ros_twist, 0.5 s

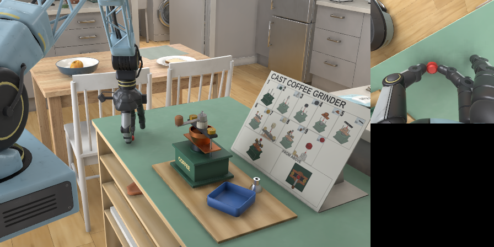R 638 484 817, 0 0 -100, 68 73 0, 24, tips 0 -25 175, 30 95 177, 0 22 177, -30 94 176. Camera -69 -703 1445, 58 71 -39, 78 -63 0

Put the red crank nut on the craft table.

twist: {linear: {x: 0.001, y: 0.000, z: -0.013}, angular: {x: 0.00, y: 0.00, z: 0.00}}
gripper: {position: 0.027}
thumb: {thumb_x: 0.000, thumb_y: -0.020, thumb_z: 0.006}
index: {index_x: 0.000, index_y: 0.000, index_z: 0.000}
middle: {middle_x: 0.000, middle_y: 0.028, middle_z: 0.007}
ring: {ring_x: 0.000, ring_y: 0.000, ring_z: 0.000}
